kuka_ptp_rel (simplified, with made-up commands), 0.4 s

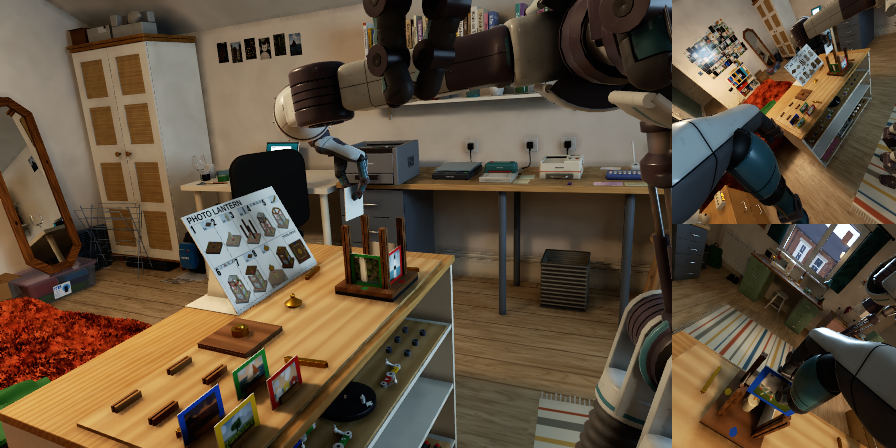R joints 93 1 97 75 -121 -106 119, 492 -641 280, -7 7 -99, -94 31 9, 0, tips 21 48 153, 33 66 154, 9 65 154. L joints 90 127 -56 135 132 -72 -32, 247 454 572, 0 0 -100, -71 70 0, 119, tips 22 14 152, 30 -130 154, 6 -130 154. Torso joints 559. Base. Camera 294 758 568, 17 -95 -25, -98 -16 -8

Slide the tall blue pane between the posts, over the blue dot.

R: PTP_REL {A1 1.92, A2 0.57, A3 3.56, A4 -0.52, A5 -2.44, A6 1.97, A7 1.52}
L: PTP_REL {A1 0.05, A2 0.03, A3 0.07, A4 0.00, A5 0.05, A6 -0.02, A7 -0.01}
